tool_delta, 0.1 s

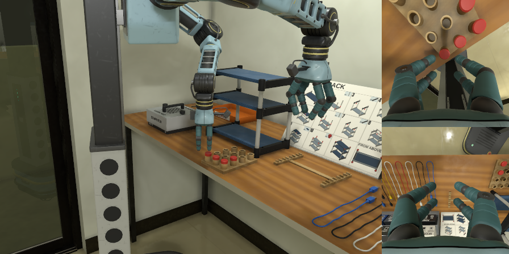R 305 237 863, 0 100 0, -57 0 82, 32, tips 19 -24 131, 19 24 131, -19 24 131, -19 -24 131. L 50 442 1155, 1 100 -1, -4 0 -100, 35, tips 19 26 131, 19 -25 131, -19 -25 131, -19 26 131. Base. Camera 1297, 0 31 95, 100 -1 0

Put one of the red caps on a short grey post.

Ri500500500m500500500r500499500 L497498524500500500492t500499500i500503500m500503500r500497500 B500500500
